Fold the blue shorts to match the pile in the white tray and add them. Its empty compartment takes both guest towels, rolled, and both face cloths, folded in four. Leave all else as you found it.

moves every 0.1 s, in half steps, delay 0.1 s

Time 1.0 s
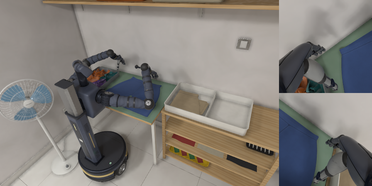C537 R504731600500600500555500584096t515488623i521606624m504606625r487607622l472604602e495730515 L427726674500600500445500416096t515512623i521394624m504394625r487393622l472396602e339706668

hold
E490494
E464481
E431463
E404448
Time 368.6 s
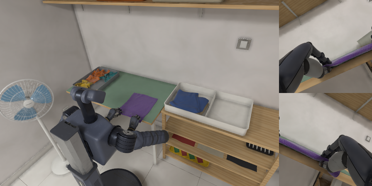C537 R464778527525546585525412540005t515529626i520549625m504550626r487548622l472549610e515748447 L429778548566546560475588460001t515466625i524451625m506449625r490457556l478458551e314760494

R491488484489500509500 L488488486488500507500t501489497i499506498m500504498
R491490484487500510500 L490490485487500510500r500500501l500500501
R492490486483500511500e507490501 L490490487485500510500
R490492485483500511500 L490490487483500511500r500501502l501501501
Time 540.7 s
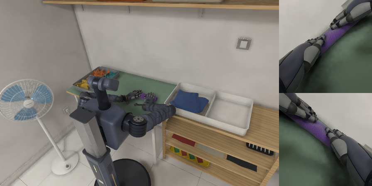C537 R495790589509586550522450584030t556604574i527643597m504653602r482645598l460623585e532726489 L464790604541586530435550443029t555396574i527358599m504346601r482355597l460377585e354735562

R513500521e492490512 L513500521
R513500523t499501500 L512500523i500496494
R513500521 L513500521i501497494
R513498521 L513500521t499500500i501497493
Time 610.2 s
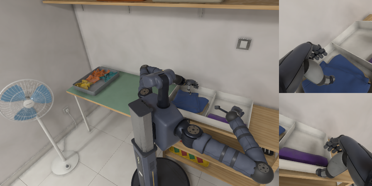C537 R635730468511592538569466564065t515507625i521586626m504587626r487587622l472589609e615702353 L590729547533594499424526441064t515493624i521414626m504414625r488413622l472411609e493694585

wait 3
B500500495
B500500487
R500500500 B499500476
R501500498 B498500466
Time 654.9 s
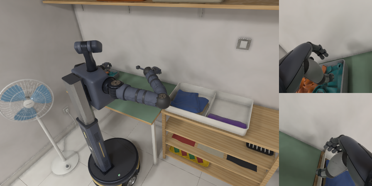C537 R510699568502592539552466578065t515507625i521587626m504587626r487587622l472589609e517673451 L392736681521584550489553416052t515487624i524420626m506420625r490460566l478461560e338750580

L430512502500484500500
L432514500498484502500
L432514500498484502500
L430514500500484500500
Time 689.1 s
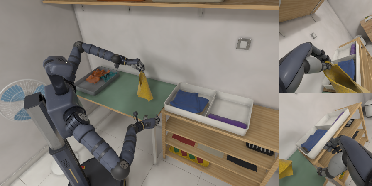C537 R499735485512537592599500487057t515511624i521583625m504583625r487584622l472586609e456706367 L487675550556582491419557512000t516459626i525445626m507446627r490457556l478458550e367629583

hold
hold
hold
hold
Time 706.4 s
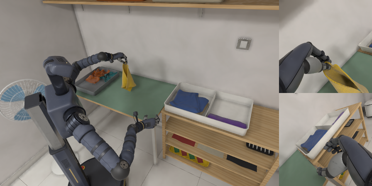C537 R499735485512538592599500487057t515511624i521583625m504583625r487584622l472586609e456706367 L451677596541587529429550451000t515459626i524447626m507446627r490457556l478458550e343678598

hold
hold
hold
hold
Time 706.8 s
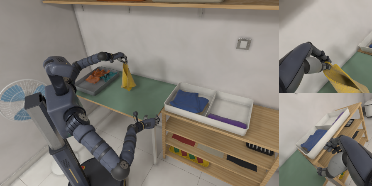C537 R499735485512538592599500487057t515511624i521583625m504583625r487584622l472586609e456706367 L451677596541587529429550451000t515459626i524447626m507446627r490457556l478458550e343678598

hold
hold
hold
hold
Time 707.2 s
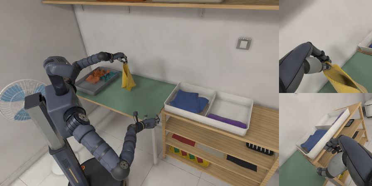C537 R499735485512538592599500487057t515511624i521583625m504583625r487584622l472586609e456706367 L451677596541587529429550451000t515459626i524447626m507446627r490457556l478458550e343678598

hold
hold
hold
hold
hold
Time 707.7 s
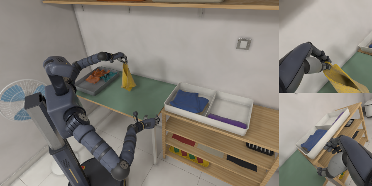C537 R499735485512538592599500487057t515511624i521583625m504583625r487584622l472586609e456706367 L451677596541587529429550451000t515459626i524447626m507446627r490457556l478458550e343678598

hold
hold
R495498506500502500500t500505500i500496500m500496500r500496500l500496500 L510500490
R492498514501504498500t500506500i500495500m500495500r500495500 L521500478
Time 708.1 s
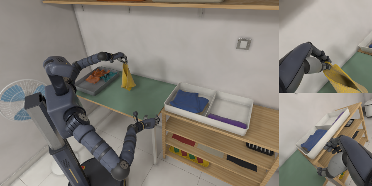C537 R499735485512538592599500487057t515511624i521583625m504583625r487584622l472586609e456707367 L451677596541587529429550451000t515459626i524447626m507446627r490457556l478458550e344678598

R489498519503506500500i500495500m500495500r500495500l500496500e492534521 L531498468
R487498525503508500500t500501500i500499500m501500500r500496500l500496500e486548527 L535498461500498500500
R484498525503510500500t501508500i500496500m500498500e487550532 L538500458
R484496525503510500500t500501500i500498500m500498500e491542533 L538502458500498500500
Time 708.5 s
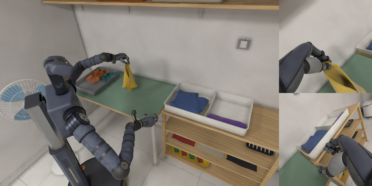C537 R497734489516536592599500483047t515517624i521578625m504578625r487578622l473581609e454713371 L457677590541587529429550450000t515459626i524447626m507446627r490457556l478458550e352679597

R486496527503510500500t500507500i500496500m500497500e495536534 L538500458
R484496528503510500500t500497500i501500500m500499500e499532536 L539498459
R484498528503510500500i500501500 L539500459500498500500
R484496528504508498500t500496500 L538500458
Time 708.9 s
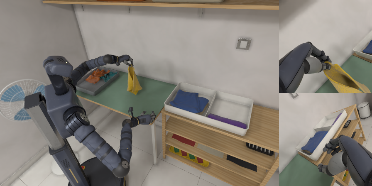C537 R493733496524534591597500475041t515520624i521575625m504576625r487577622l473579609e453723380 L466677580541587529430550449000t514459626i524447626m507446627r490457556l478458550e369679594

R483498527503508500500 L538500458
R483498527503510500500 L538498458
R484496528503510500500 L538498458500498500500
R486496527503508500500e497522542 L538500458
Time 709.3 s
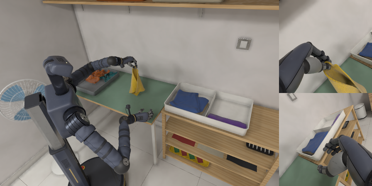C537 R490733501530532590595500469044t515518624i521576625m504576625r487577622l473579609e452728387 L474677572540587529430550449000t514459626i524447626m507446627r490457556l478458550e378680591

R486496527501508498500e498520540 L539500459
R484496528501508498500e493522544 L538500458
R483496527504510498500e490522545 L538498458501498498500
R483498527504510498500 L538498458
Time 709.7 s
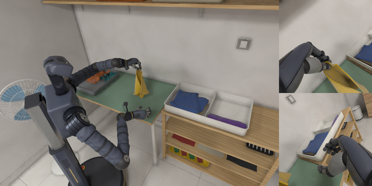C537 R487732507536530588593500462044t515517624i521576625m504576625r487577622l473579609e450734398 L483677562540587530431550448000t514459626i524447626m507446627r490457556l478458550e392679584

R484498528503508500500 L539500457500498500500e544486470
R484498528503508500500 L537500460e543486467
R488496521503508500500 L528498468
R491496513 L519500477
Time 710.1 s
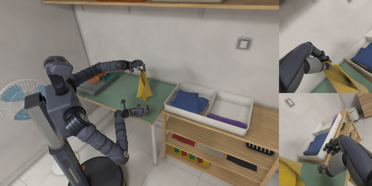C537 R485732513542528586590500456044t515517624i521576625m504576625r487577622l473579609e449737405 L490677554540587531431550447000t514459626i524447626m507446627r490457556l478458550e399677578

R495498506500502500500 L510498490
hold
hold
hold
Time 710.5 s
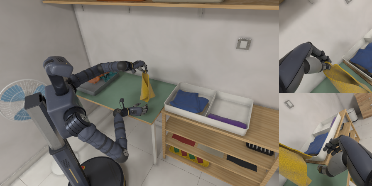C537 R483731514544528585589500454044t515517624i521576625m504576625r487577622l473579609e448739409 L493677551540587530431550447000t514459626i524447626m507446627r490457556l478458550e402676576

hold
hold
hold
hold
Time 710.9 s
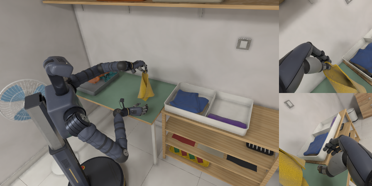C537 R483731514544528585589500454044t515517624i521576625m504576625r487577622l473579609e448739409 L493677551540587530431550447000t514459626i524447626m507446627r490457556l478458550e402677576

hold
hold
hold
hold
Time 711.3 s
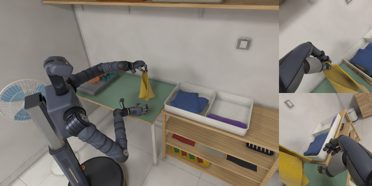C537 R483731514544528585589500454044t515517624i521576625m504576625r487577622l473579609e448739409 L493677551540587530431550447000t514459626i524447626m507446627r490457556l478458550e402677576

hold
hold
hold
hold
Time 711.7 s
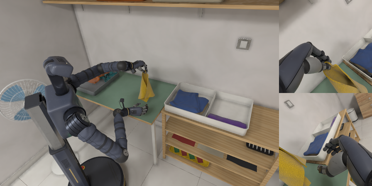C537 R483731514544528585589500454044t515517624i521576625m504576625r487577622l473579609e448739409 L493677551540587530431550447000t514459626i524447626m507446627r490457556l478458550e402677576

hold
hold
hold
hold
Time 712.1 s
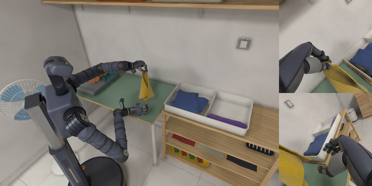C537 R483731514544528585589500454044t515517624i521576625m504576625r487577622l473579609e448739409 L493677551540587530431550447000t514459626i524447626m507446627r490457556l478458550e402677576

hold
hold
hold
hold
